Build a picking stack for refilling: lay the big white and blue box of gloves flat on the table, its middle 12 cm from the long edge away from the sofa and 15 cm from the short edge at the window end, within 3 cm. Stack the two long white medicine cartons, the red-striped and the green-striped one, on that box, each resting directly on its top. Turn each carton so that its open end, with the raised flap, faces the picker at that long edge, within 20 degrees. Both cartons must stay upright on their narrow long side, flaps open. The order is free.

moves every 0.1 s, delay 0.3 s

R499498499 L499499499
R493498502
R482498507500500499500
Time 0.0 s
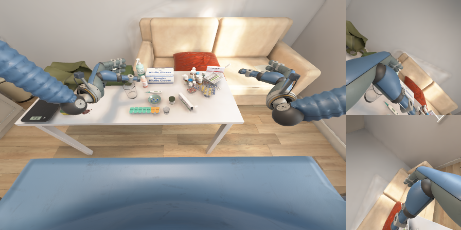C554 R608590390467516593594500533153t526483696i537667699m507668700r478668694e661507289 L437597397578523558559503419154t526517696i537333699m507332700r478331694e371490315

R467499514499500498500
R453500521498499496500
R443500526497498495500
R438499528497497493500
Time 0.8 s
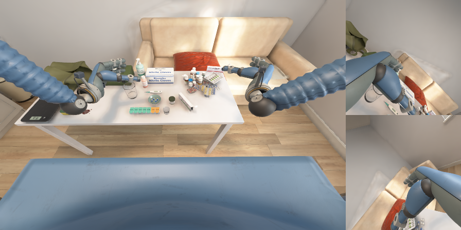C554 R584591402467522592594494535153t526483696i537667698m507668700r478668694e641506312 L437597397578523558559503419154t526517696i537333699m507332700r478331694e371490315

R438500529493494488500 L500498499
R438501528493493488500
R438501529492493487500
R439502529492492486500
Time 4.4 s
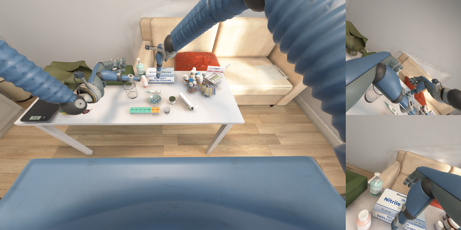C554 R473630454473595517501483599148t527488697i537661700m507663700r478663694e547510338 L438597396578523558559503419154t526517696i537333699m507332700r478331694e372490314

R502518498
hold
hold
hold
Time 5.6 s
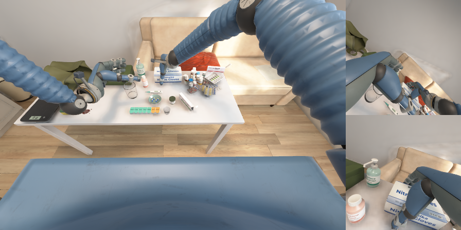C554 R480644456473595517499482598146t527489698i537661700m507661699r478662694e555521342 L438597396578523558559503419154t526517696i537333699m507332700r478331694e372490314

R509499499500500500500
hold
hold
hold
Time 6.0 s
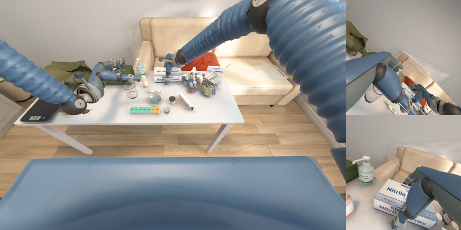C554 R486644457471595516498483599146t527489698i537661700m507661699r478662694e560521343 L438597396578523558559503419154t526517696i537333699m507332700r478331694e372490314

hold
Rt500505500i500495500m500496500r500496500
R502499497t500506500m500495500r500495500
Rt500505500i500495500m500495500r500495500
Rt500505500i500495500m500495500r500495500
Rt500505500i500495500m500495500r500495500
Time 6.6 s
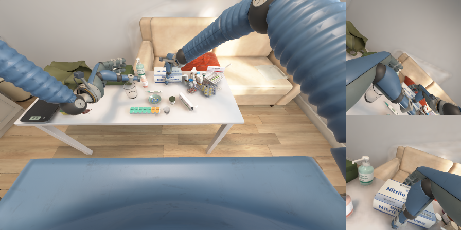C554 R487644457472595516498483599140t527492698i537657700m507659699r478659694e560520343 L438597396578523558559503419154t526517696i537333699m507332700r478331694e372490314

Rt500505500i500495500m500495500r500495500
Rt499505500i500495500m500495500r500495500
Rt499500500i500495500m500495500r500495500
Ri500499500m500495500r500495500
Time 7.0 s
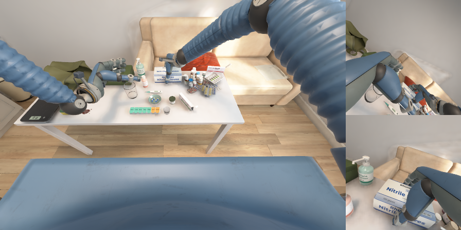C554 R487644457472595516498483599126t527499698i537650700m507652699r478653694e560520343 L438597396578523558559503419154t526517696i537333699m507332700r478331694e372490314

Ri500501500m500495500r500495500
Rm500495500r500495500
Rt500506501i500496500m500499500r500499500
Rt500513501i500493500m500499500r500499500
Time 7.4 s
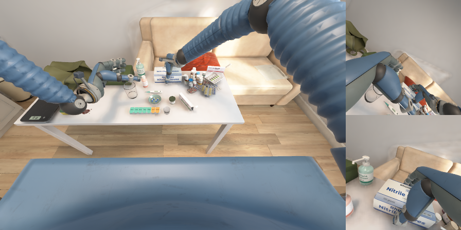C554 R487644457472595516498483599122t526498698i537648700m507646699r478645693e560520343 L438597396578523558559503419154t526517696i537333699m507332700r478331694e372490314

Rt500518501i500491501m500498500r500498500
Rm500497500
R502499498t500516501i500491501m500495500
hold
Rr500497500
hold
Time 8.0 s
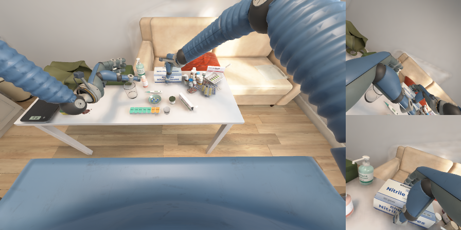C554 R487644457472595516498483599117t527502698i537645700m507645700r478645693e560520343 L438597396578523558559503419154t526517696i537333699m507332700r478331694e372490314

hold
hold
R502499497
R503498496
R504498495
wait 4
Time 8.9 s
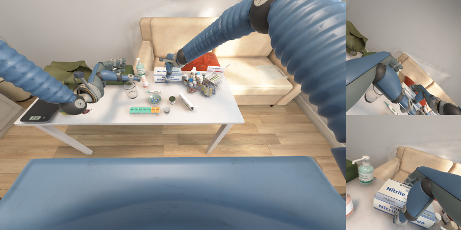C554 R487644457472595516498483598117t527502698i537645700m507645700r478645693e561520343 L438597396578523558559503419154t526517696i537333699m507332700r478331694e372490314

R500488498
R499476499
R499458499e480472491
R503445497
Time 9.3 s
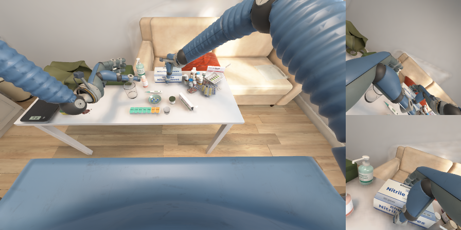C554 R487643456472595516498483599117t527502698i537645700m507645700r478645693e561520343 L438597396578523558559503419154t526517696i537333699m507332700r478331694e372490314

R511438490
R520438481
R532447470
R541457461
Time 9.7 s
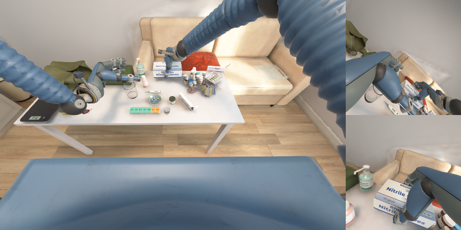C554 R487627457471594517498482598117t527502698i537645700m507645700r478645693e559507339 L438597396578523558559503419154t526517696i537333699m507332700r478331694e372490314

R549470454
R551478450497500500500e555470481
R552485448
R551490447
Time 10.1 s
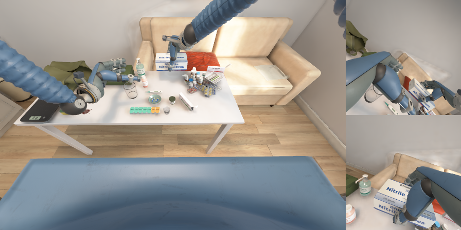C554 R498610447472594519499480598117t527502698i537645700m507645700r478645693e576490332 L438597396578523558559503419154t526517696i537333699m507332700r478331694e372490314

R552494447
R552497447
R553500448
R553503448e550496473
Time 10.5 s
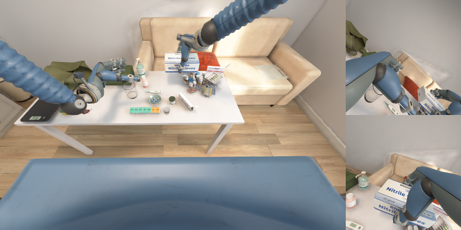C554 R515605431471594519500480598117t526502698i537645700m507645700r478645693e599483324 L438597396578523558559503419154t526517696i537333699m507332700r478331694e371490314

R552506449497500500500
R552509449
R552512450497500499500
R551516450
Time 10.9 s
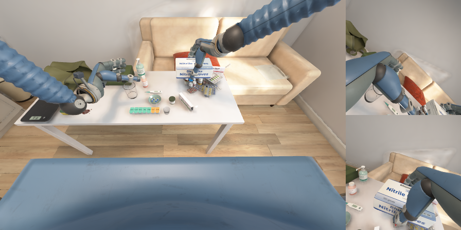C554 R532605414471594519500480598117t526502698i537645700m507645700r478645693e621483314 L438597396578523558559503419154t526517696i537333699m507332700r478331694e371490314

R549520451497500499500
R548525452t499516501e546522469
R546531454e545530471
R543538457e541536474
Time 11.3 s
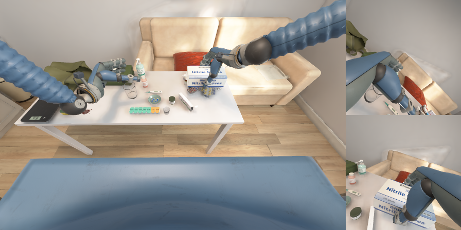C554 R549610398471594519501481598117t526502698i537645700m507644700r478645693e640487301 L438597396578523558559503419154t526517696i537333699m507332700r478331694e371490314

R536546463e534541482
R528550470e526544491
R518546480e515538501
R510536488498501499500e507528507
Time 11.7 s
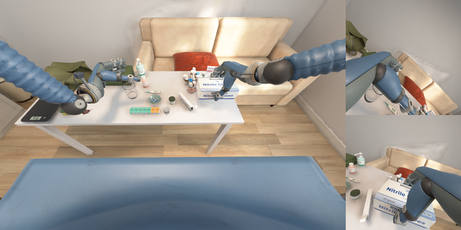C554 R563622384471594518501481598117t526502698i537645700m507645700r478645693e657500290 L437597397578523558559503419154t526517696i537333699m507332700r478331694e371490315

R504520494e500515509 L499499499
R501508497e497505508
Re496499506
hold
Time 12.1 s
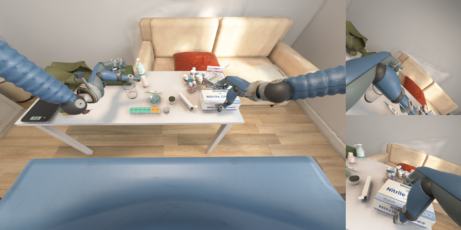C554 R568636379472594517501483598117t526502698i537645700m507644700r478645693e663513289 L437597397578523558559503419154t526517696i537333699m507332700r478331694e371490315

hold
hold
hold
hold
R498496500
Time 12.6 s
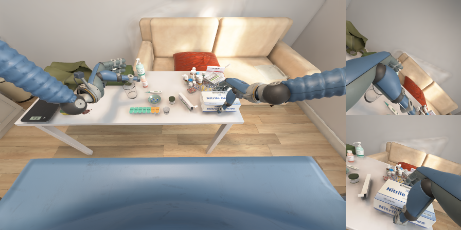C554 R568637379472595517502483599117t526502698i537645700m507645700r478645693e662513290 L437597397578523558559503419154t526517696i537333699m507332700r478331694e371490315

R497496500
hold
hold
hold
R499506499
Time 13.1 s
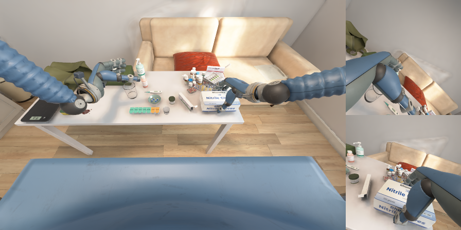C554 R568636379472595517502483599117t526502698i537645700m507645700r478645693e662512291 L437597397578523558559503419154t526517696i537333699m507332700r478331694e371490315

R499515498501500500500
R499519498t501515501i499492500
R499516498
R499507499
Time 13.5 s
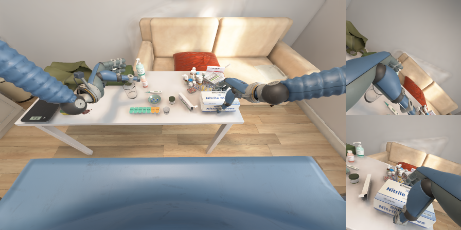C554 R568639379472595517502483599117t526502698i537645700m507645700r478645693e662514292 L437597397578523558559503419154t526517696i537333699m507332700r478331694e371490315

hold
hold
R500497499
hold
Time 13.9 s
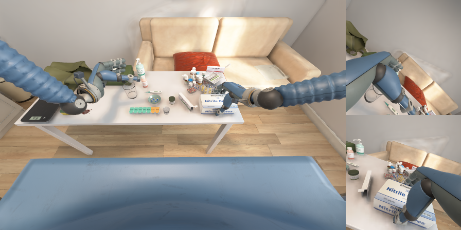C554 R567644379472594517502482598117t526502698i536644700m507644700r478644693e662518294 L437597396578523558559503419154t526517696i537333699m507332700r478331694e371490315

R500499499t500512501i500494501m500497500
Rt500504500i500498500m500499500r500499500
Rt500499500i500501500m500501500r500501500
Rt500498500i500502500m500502500r500502500
Rt500497500i500503500m500503500r500504500
Rt500497500i500504500m500504500r500505500
Rt500491500i500510500m500513500r500513500
Rt500492500i500508501m500513500r500512500
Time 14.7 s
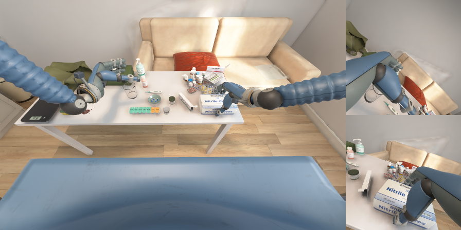C554 R567644379472595517502483598122t526499698i536647700m507646700r478646693e662518294 L437597397578523558559503419154t526517696i537333699m507332700r478331694e371490315

Ri500508500r500509500
hold
R500496499
R500488499
